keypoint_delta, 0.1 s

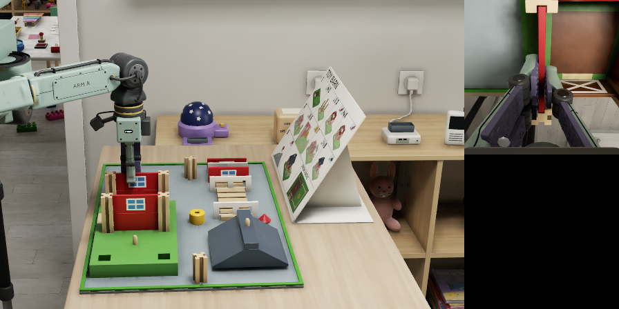R -217 700 1618, 0 100 0, 8 0 -100, 5. Base. Camera 815, 1 37 93, 100 -2 0

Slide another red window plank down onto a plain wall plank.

R499503501502499494501499504 B500500500
